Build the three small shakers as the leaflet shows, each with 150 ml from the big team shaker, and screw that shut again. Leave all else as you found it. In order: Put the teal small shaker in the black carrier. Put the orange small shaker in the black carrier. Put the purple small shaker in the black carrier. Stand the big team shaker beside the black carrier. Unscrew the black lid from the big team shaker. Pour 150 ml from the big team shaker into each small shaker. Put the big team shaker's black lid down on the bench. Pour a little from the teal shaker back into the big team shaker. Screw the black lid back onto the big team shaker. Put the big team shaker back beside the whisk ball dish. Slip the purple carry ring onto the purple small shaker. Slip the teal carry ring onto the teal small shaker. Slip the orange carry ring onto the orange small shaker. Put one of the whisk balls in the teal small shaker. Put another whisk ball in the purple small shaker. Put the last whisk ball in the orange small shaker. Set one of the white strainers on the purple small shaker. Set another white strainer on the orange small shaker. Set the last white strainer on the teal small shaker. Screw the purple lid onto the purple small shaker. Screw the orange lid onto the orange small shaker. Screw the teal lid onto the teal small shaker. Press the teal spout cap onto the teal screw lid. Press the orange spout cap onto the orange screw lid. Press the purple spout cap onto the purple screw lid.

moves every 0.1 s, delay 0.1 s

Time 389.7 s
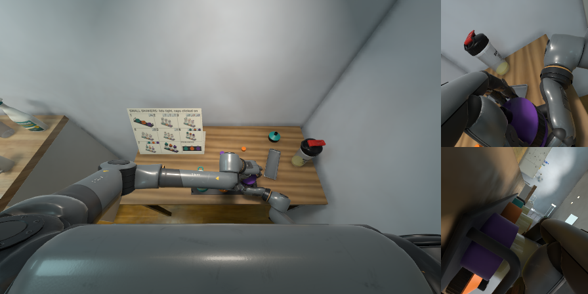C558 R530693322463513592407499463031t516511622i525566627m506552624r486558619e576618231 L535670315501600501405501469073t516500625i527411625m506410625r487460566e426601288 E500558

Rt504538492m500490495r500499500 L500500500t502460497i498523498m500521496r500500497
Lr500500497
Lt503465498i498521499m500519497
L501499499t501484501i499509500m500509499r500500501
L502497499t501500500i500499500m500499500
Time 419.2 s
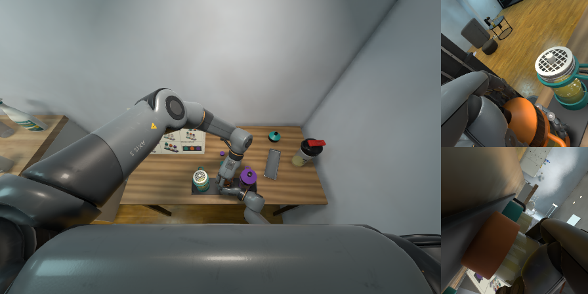C558 R500693323464513592407499464029t518510622i525563626m506549624r487556619e560621231 L505670315501600500559500581069t517497624i527412625m506410625r486457556e467561311 E500558

L501503500500525501500
L501502500500511500500
L501502500500503500500
hold
hold
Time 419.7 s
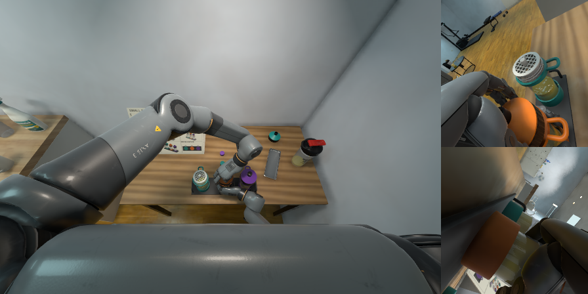C558 R500693323464513592407499464029t518511622i525563626m506549624r487556619e560621231 L505670316500600500585501553069t516497624i527412625m506410625r486457556e470563309 E500558

Lt501484500i500508500m500508499e497505499
L501501499t501500500i500501500m500501500
L501501500t500501500i500499500m500499500e496505500
Lt500501500i500499500m500499500e496505500
L501500500t500501500i500498500m500498500
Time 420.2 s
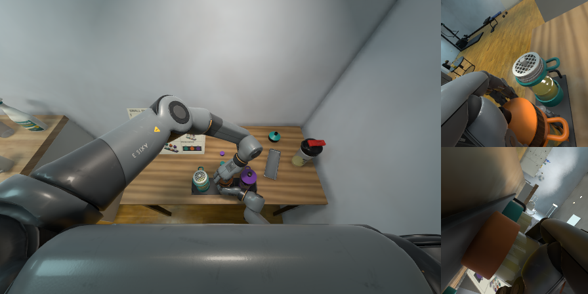C558 R500693323464513592407499464029t518511622i525563626m506549624r487556619e560621231 L506670315499600500585501552073t517499623i528410624m506408624r486457556e469564309 E500558

L501499500500497500500t500502500i500498500m500498500
L501500500500479500500t500507500i501491500m500492500r500501504
L500500500501459500500t500509500i501487500m500487500r500503506
L500500500500450500500i501491500m500492500r500502507
L499500501500449500500i500498500m500498500r500501506
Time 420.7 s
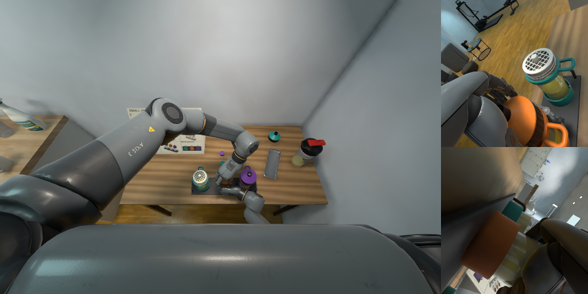C558 R500693323464513592407500464029t517511622i525563626m506549624r487556619e560621231 L505669315499600500565500576090t516506624i529400624m506399625r487459560e463567310 E500558

L499500500500449500500r500500504
L500500499500449500500r500500503
L501500499500450500500
L500500500501449500500
L500500500501449499500
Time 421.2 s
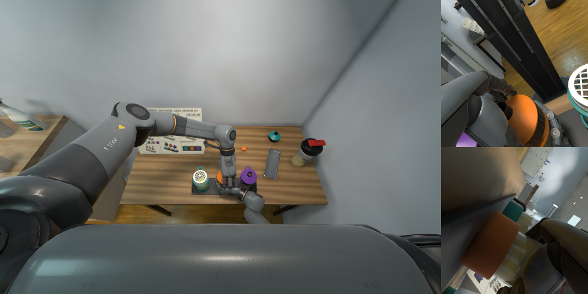C558 R500693323464513592407500464029t517511622i525563626m506549624r487556619e560621231 L506670316499600500474500597095t516509623i529398624m506397625r487460566e441570311 E500558

L500499499500449499500
Rt502531495m500493497 L501499499500449499500
L501499499501449500500
L501499499501449500500
L503498499501450499500
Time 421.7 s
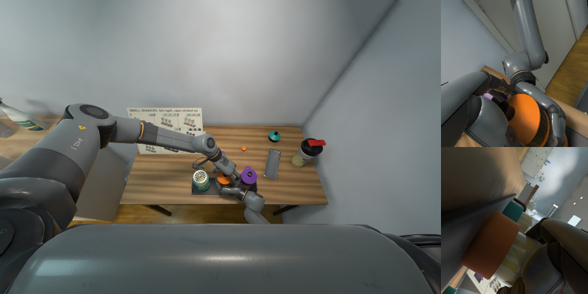C558 R500693323464513592407500464029t517511622i525563626m506550624r487556620e560621231 L506670316498600500406499533095t516509623i529398624m506397625r487460567e419567308 E500558

L503498498501449499500e520466515
L502499499501449499500e528474514
L498501501501449501500e517496506
L498500500501450501500e498523495
L497501498501450502500
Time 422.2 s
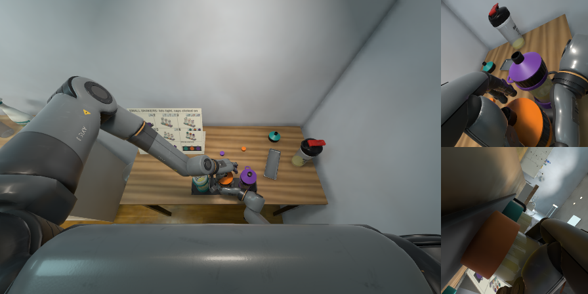C558 R500693323464513592407500464029t517511622i525563626m506550624r487556619e560621231 L506669316501600499419500441095t516509623i529398624m506397625r487460567e426556313 E500558

L497501498501451502500
L500500498501458501500e511531493
L501499498501468501500
L501499498501483501500
L501500499501495501500
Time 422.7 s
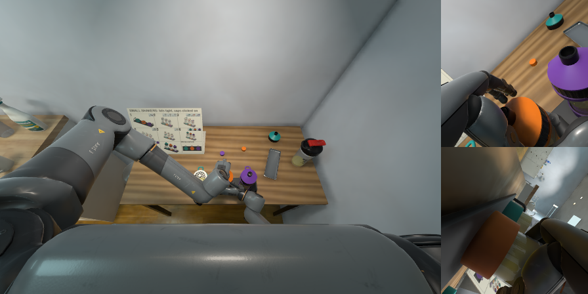C558 R500693323464513592407500463029t517511622i525563626m506550624r487556619e560621231 L505670316500600499488499401095t516509623i529398624m506397625r487460567e427573308 E500558

hold
hold
L502500498t500496500i500504500m500503500
L504499497t500490500i499509500m500508500
Lt500487500i499512500m500512500
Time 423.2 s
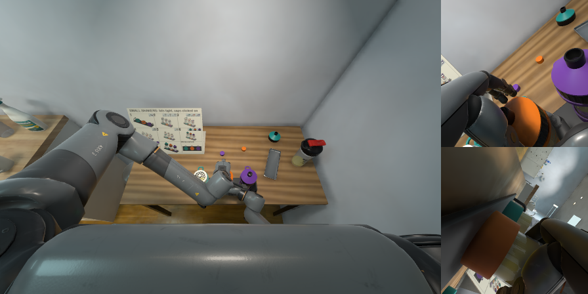C558 R500693323464513592407500464029t517511622i525563626m506550624r487556619e560621231 L506670315500600500493500400093t516508623i529399625m506398625r487460567e429574308 E500558

Lt500488500i499512500m500512500
Lt501500500i499505500m500512500
Lt500496500i500501500m500500499
L501500499t501478500i499507501m500506500r500500499
Lt502460495i499515500m500513498r500500497
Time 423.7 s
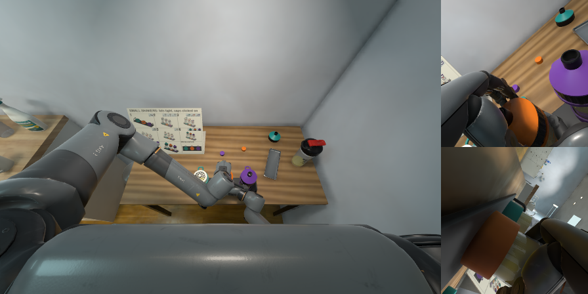C558 R500693323464513592407500464029t517511622i525563626m506550624r487556619e560621231 L506669315500600500492500400073t517500623i527411625m506410625r487460567e429574308 E500558

Lt503452490i498523498m500521496
Li498524498m500523496r500500497
L500500500500502500500r500500497
L500500500500511500500r500500497
L500500500500523500500r500500497e494481506
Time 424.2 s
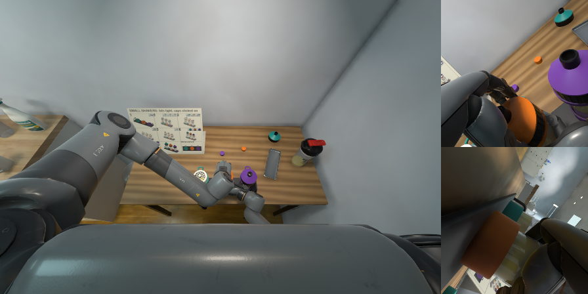C558 R500693323464514592407500464029t517511622i525563626m506550624r487556619e560621231 L507670315500600500491500400069t515494624i528410625m506409624r487460563e429574308 E500558

L500500501500536500500t505459492i498522499m500521497r500500497
L500500501500545500500t504462494i498520499m500519497e488468507
L500500501500549499500t504464495i499519500m500518498r500499498
L501500501499550499500t504466495i499518499m500517498r500499498
L500499501499550499500t504466496i499517500m500516498
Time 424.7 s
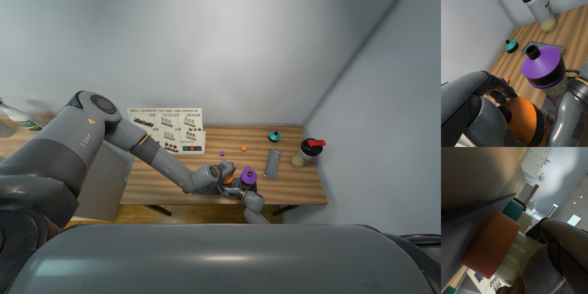C558 R500693323464514592407500464029t518511622i525563626m506550624r487556619e560621231 L507670315499600500431500428069t516495623i527410625m506409625r487459558e424562311 E500558

L500500501500550499500t504465495i499517499r500499499
L500500501500550499500t503462494i499519499m500518498
L500500502499550500500t503459493i498520499m500519497r500499499
L501500502499550500500
L501500501499550499500
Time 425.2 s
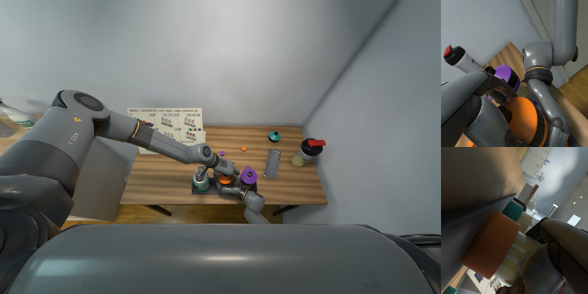C558 R501693323464514592407500464029t518511622i525563626m506550624r487556619e560621231 L506670315499600500401499514069t517495623i527410625m506409625r486458557e421562310 E500558

L502500501499550499500
L502500501499550499500
L502500500499550499500
L503500500499547500500
L503499500499536500500
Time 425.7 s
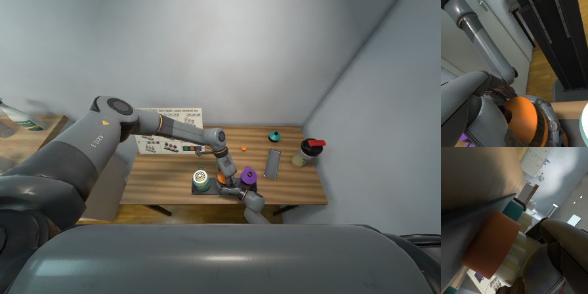C558 R500693323464514592407499464029t518511622i525563626m506550624r487556619e560621231 L505670315500600500453500588069t517495623i527410625m506409625r486457556e437567312 E500558

L503499499499525500500
L502500499499520500500
L501500499499519500500
L502499499499519500500
L502499499499519500500
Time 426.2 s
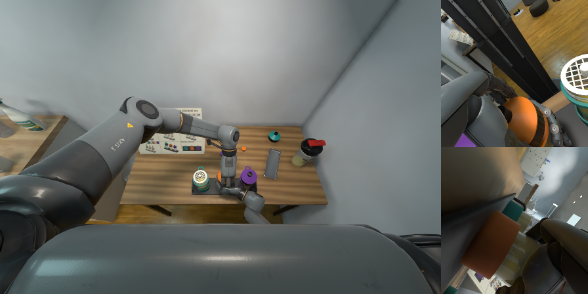C558 R500693323464514592407499464029t518510622i525563626m506550624r487556619e560621231 L506670316500600500501500600069t517495624i527410625m506409625r486457556e450568312 E500558

L502499499499520500500
L502499498499520500500
L501500498499520500500t499459492
L501500499499519500500
L501499499499515501500
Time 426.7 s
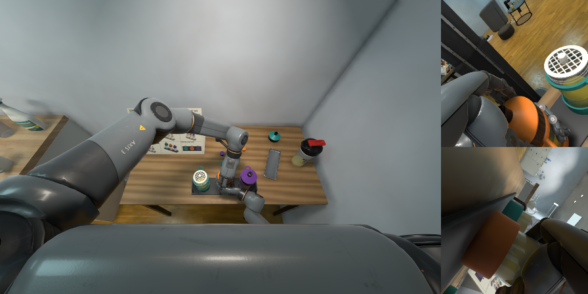C558 R500693323465514593406499465029t518510622i525563626m506549624r487556619e560621230 L506671316500600500534500594069t520495624i527410625m506410625r486457556e458568311 E500558

R500500500500500500500 L500500499500499500500t495460493
L500500499
Lt494460493i499522499
hold
hold
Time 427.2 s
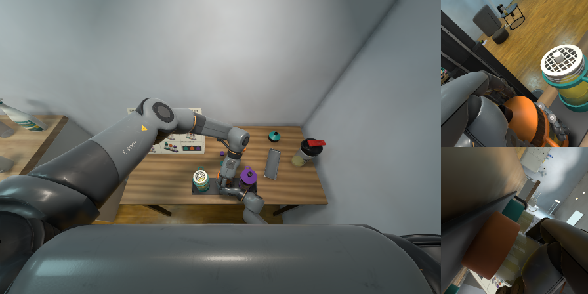C558 R501693323467514593406499467029t518511622i525563626m506550624r487556619e559621230 L506671316501600500537499593069t520495624i528410625m506409625r486457556e459568311 E500558

Rt501528496i498478493m500494497r500499500 Lt497464494i499519499m500517497
Rt500513500i499489498m500497499 Lt497483499i500509500m500508499
Rt500499500i500501500m500501500r500501500 Lt500501500i500499500m500500501
Ri500501500 Lt500501500m500499500
R500500500t500500499i500500499m500501499r500502500 Lt499501500i500498500m500498500
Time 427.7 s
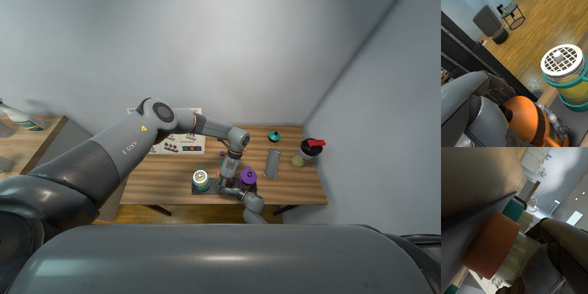C558 R500693323467514593406499467033t518508623i525566627m506551625r487556620e559621230 L506671316500600500538500593071t520496623i528409625m506409625r486457556e459568311 E500558

Rt500499499i500500499m500501499r500503500 Lt498501500i500498500m500498500
Rt500497500i500501500m500503500r500504500 Lt499503500i500497500m500496500
Rt499493501i501511499m500515501r498517501 Lt498510500i501491500m500491500r500501505
Rt499488501i502520497m500531500r498525501 Li501494501
Rt499483500i502524497m500528500r498525501 Lt498505500i500496500m500496500r500501505
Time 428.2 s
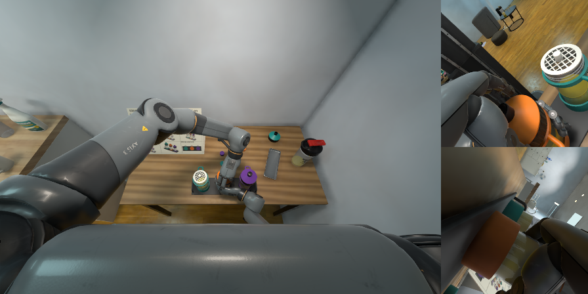C558 R500693323465514593406499465043t518505622i526571626m506557625r486564620e559621230 L506671316500600500539500592083t519502624i528402625m506403625r487458557e459568311 E500558

Rt499481496i502518499m500524499r498517501 Lt499500500i500501500m500501500r500501505
Rt500485495m500516500r499513500 Lr500501505
Ri500503501 Lt499499500i500502500r500501504
Rm500505500
Rt501501501r500502500 Lr500500501
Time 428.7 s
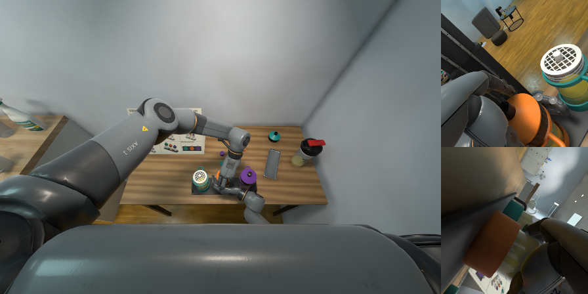C558 R500693323465514593406499465096t516479618i528596624m506594625r483594621e559621231 L506671316500600500539500592090t517507624i528400625m506400625r487460566e459568311 E500558

Rt501504502
Rt501505503 L499499500
Rt501505502 L500496500
Rt501505502 L500491500
R500499499t500503501 L500484501
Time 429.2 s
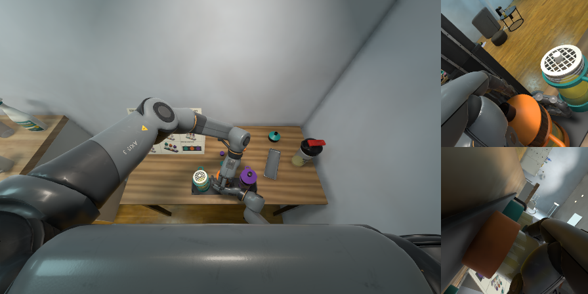C558 R500693323465514593406499465094t517485621i528596625m506595625r483596621e559621231 L506669316500600500539500592089t517506624i528401625m506400625r487460566e459566311 E500558

Rt499503501 L500478500
R501500499t499503501 L500475500
R501500498t500504501 L500475500
R502499496t500503501 L500482500500486500500
R503498493t500503501 L500493500500468500500
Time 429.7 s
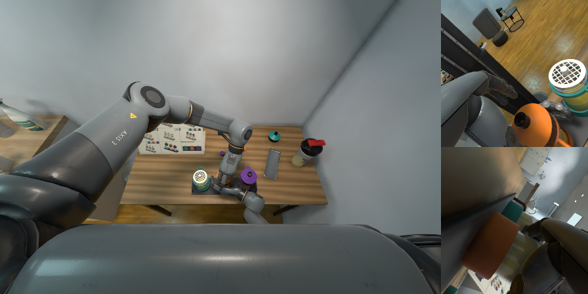C558 R501693322465514593406499465090t517489622i528596625m506595625r483596621e560621230 L506658316500600500539500592089t517506624i528401625m506400625r487460566e456558314 E500558

R504497486t500504501 L499500500499457500500
R507496478t500505501 L498501500499454500500
R510495471t500505501 L499500499500454500500e460497498
R513493466t500504500 L500500499500454500500
R514493466 L500500499500453500500
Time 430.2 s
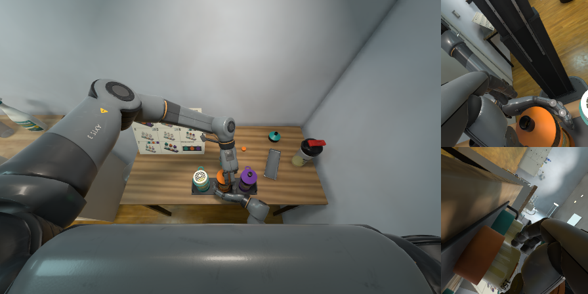C558 R504692313465514593406499465084t517495624i528596625m506595625r483596621e563619220 L506657316500600500466499594089t517506624i528401625m506400625r487460566e438558314 E500558

R512494468 L500500500500454500500
R509495475 L499500500500460500500
R507497482 L499501500500468499500
R504498490 L500501500500480499500
R502499497 L500501500500492500500
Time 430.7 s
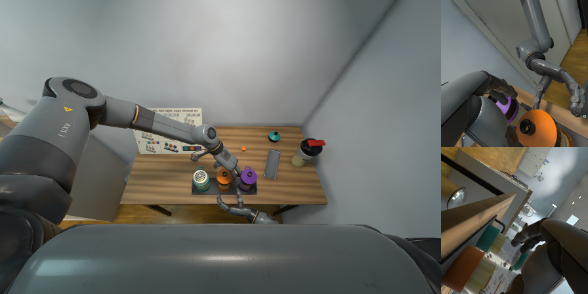C558 R510689297465514593406499465081t517498624i528596625m506595625r483596621e568614207 L506657316499600500408499540089t517506624i528401625m506400625r487460566e420554311 E500558

hold
hold
hold
hold
hold
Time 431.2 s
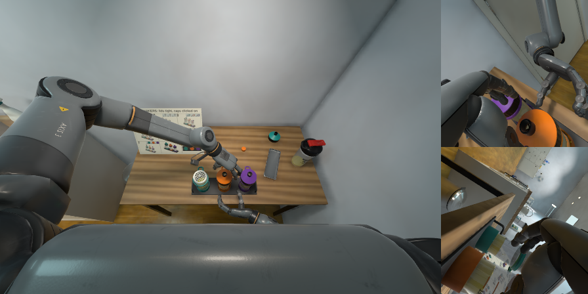C558 R510688297465514593406499465081t517498624i528596625m506595625r483596621e567614207 L506657316499600500407499537089t517506624i528401625m506400625r487460566e419554311 E500558

L499500500
hold
hold
hold
hold
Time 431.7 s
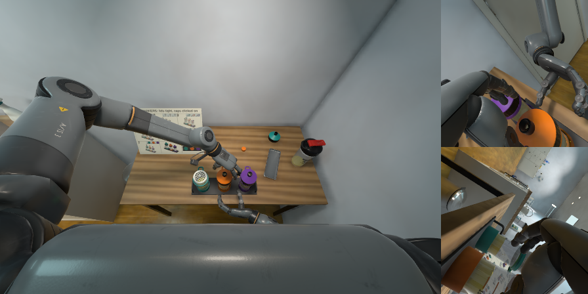C558 R510688297465514593406499465081t517498624i528596625m506595625r483596621e567614207 L506657316499600500407499537089t517506624i528401625m506400625r487460566e419554311 E500558

Rt500497500i500504500m500503500r501489499
Rt500493499i501507499m500507500r503466490
Rt500491499i501507500m500510500r504451467
Rt500492499i501506499m500509500r503459453
Ri500504499r501480459
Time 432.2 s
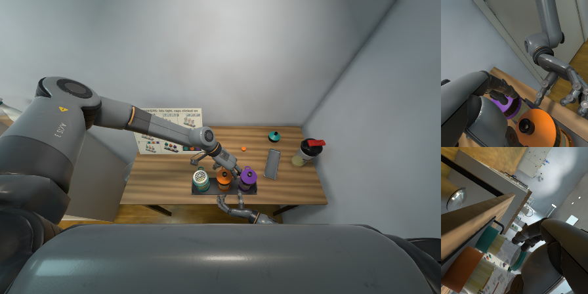C558 R510688297465514593406499465094t517492623i529602624m506602625r486560609e567614207 L506657316499600500407499537089t517506624i528401625m506400625r487460566e419554311 E500558

hold
Rr500500492
Rt500501500i500502499m500499499r500500497 L500500499
L491501494500498500500
Ri500503499m500499500 L479504486500496500500
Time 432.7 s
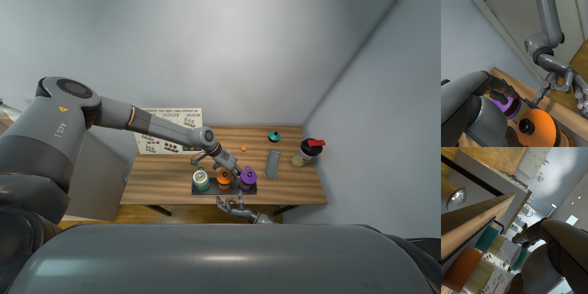C558 R510688297465514593406499465096t517487622i529602625m506607625r487540567e567614207 L506657316499600500407499537089t517506624i528401625m506400625r487460566e419554311 E500558

L466506479500494500500
R499499499 L458508474500492499500
R499489498 L455510471500492499500
R501476496 L455511470500492500500
R504463496 L455512470500492500500
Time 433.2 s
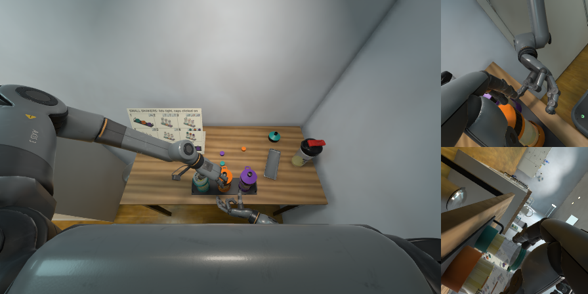C558 R510687297465514593406499465096t517488622i529604624m506606625r487540567e568613205 L488660304500600500403500526089t517506624i528401625m506400625r487460566e402553302 E500558

R506454497499502499500 L457513471500492500500
R510452505496506499500 L457515472500492501500
R515456516493511498500 L456516472500492500500
R519464524492513498500 L456517472500492500500
R520471526491514498500 L456518472500492500500
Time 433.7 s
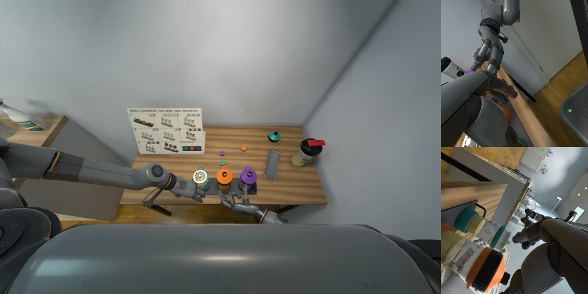C558 R515664299474521594404499474096t517488622i529604624m506606625r487540567e576603193 L463668289500600500401500510089t517506624i528401625m506400625r487460566e382556279 E500558

R520480527490515499500 L458518473500492500500
R520487528490515499500 L458519473500492500500
R521491528490515500500 L458521472500492500500
R521494528490515500500 L457522471500492501500
R520496528490515501500 L458522471500492501500
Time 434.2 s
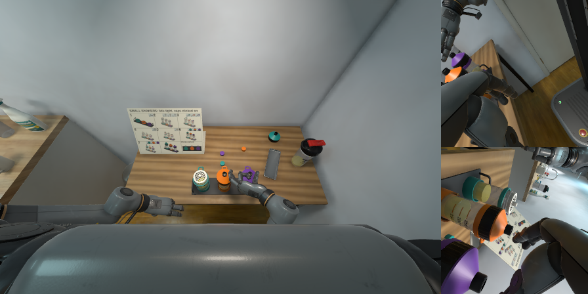C558 R527654314500540592400499501096t517488622i529604624m506606625r487540567e586601197 L440678274501600500400501495089t517506624i528401625m506400625r487460566e372559249 E500558

R519497528490514502500 L459523473500492500500
R520497529490514502500 L459525473500492500500
R520498529489515502500 L460525473501493501500
R521498529489515503500 L466521477501494501500
R521497528490514504500 L475516483500495500500
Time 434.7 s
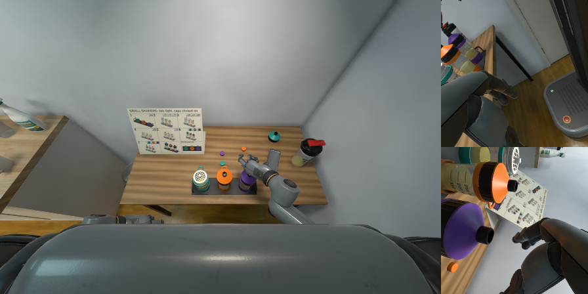C558 R539653329523558578404499528096t517488622i529604624m506606625r487540567e600602216 L417691260501600500402501480089t517506624i528401625m506400625r487460566e373563230 E500558

R520497528491514504500 L486510490500497500500
R520497529491515504500
R521497529491515505500
R522497529491514506500
R522498529491514506500
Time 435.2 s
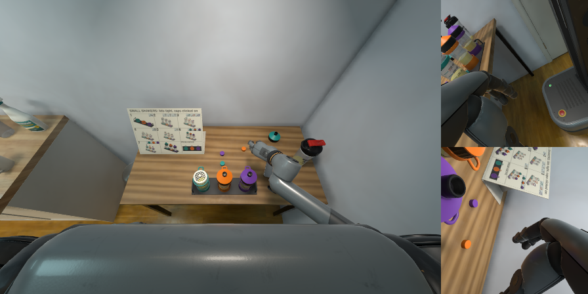C558 R551653344536573558416499554096t517488622i529604624m506606625r487540567e604602233 L410696255501600501403501475089t517506624i528401625m506400625r487460566e374565225 E500558

R522498529492515507500
R521497528492515507500
R521497528492514508500
R522497529493514508500
R523498529494514508500
